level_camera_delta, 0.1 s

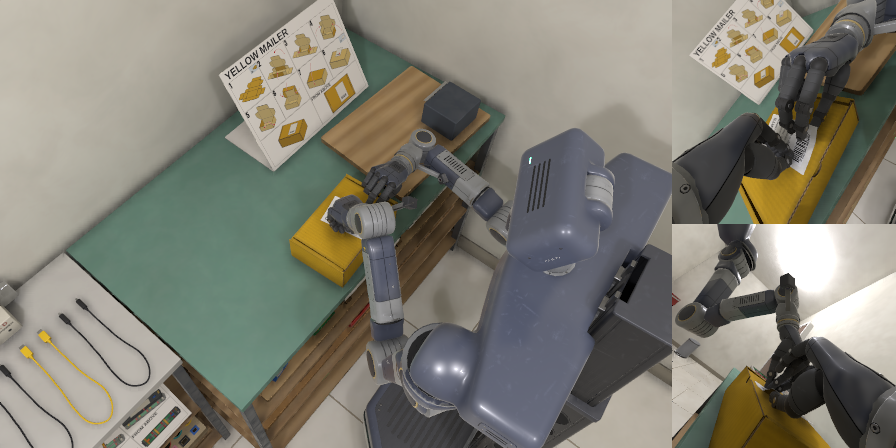R 84 1147 755, -58 48 -66, -22 -87 -44, 29, tips 15 21 124, 24 64 125, 6 64 125, -10 40 63, -22 40 58. L 39 1167 720, -1 100 1, 42 1 -91, 0, tips 13 -42 124, 21 -49 125, 5 -49 125, -12 -51 122, -27 -53 109. Base. Camera 2039, 0 85 53, 100 0 0

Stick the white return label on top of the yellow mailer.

R503501504500500500499t499501500i500499501m500500500r500500501l501500501 L500505500500500500500t503490497i499505498m500502499r500500500l500499500 B500500500
